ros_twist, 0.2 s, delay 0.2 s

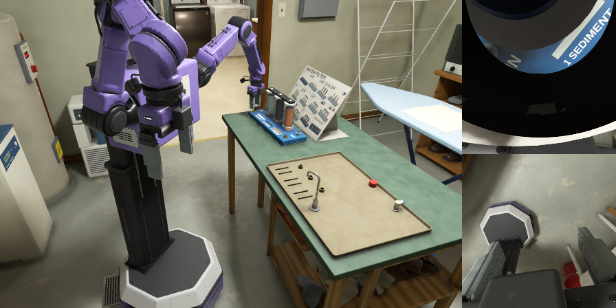R 419 -381 417, 0 0 -100, 0 -100 0, 94. L 141 740 74, -2 0 -100, -30 -95 1, 40. Base. Camera 755 -787 736, -39 77 -51, 89 45 -1

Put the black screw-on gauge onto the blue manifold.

right_twist: {linear: {x: 0.001, y: -0.002, z: -0.001}, angular: {x: 0.00, y: 0.00, z: 0.00}}
right_gripper: {position: 0.094}
left_twist: {linear: {x: 0.003, y: -0.002, z: 0.000}, angular: {x: 0.03, y: 0.01, z: -2.07}}
left_gripper: {position: 0.030}
cmd_vel: {linear: {x: 0.000, y: 0.000}, angular: {z: 0.00}}
